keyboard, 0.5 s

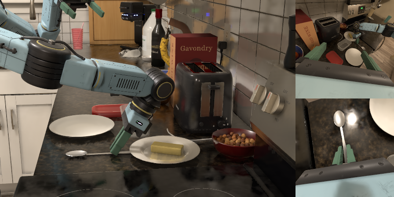R -85 442 1040, -54 84 -8, -14 0 99, 13. L -206 121 1447, 62 46 -63, -70 -2 -71, 110. Camera 1329, 0 28 96, 100 0 0

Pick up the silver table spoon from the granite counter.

R> a22 r40 s3 e11 x13
